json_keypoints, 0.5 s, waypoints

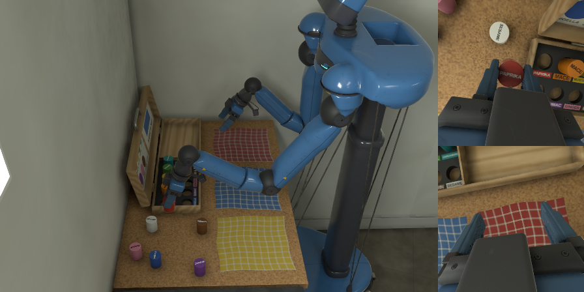R 436 -251 959, 57 0 -82, 0 -100 0, 94. L 656 232 941, 37 0 -93, 0 -100 0, 39. Base. Camera 513 1513 2154, -3 -80 -60, -100 3 1
{"right": {"points": [367.3, -251.1, 1057.4, 435.6, -194.0, 958.7, 435.7, -308.0, 958.7]}, "left": {"points": [611.0, 231.3, 1052.2, 655.8, 201.9, 940.8, 655.8, 261.2, 941.0]}, "base": [0.0, 0.0, 0.000]}

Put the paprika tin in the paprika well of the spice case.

{"right": {"points": [367.3, -251.1, 1057.4, 435.5, -193.9, 958.8, 435.7, -307.9, 958.7]}, "left": {"points": [629.9, 142.2, 1038.7, 674.9, 115.0, 927.5, 675.0, 169.4, 927.5]}}
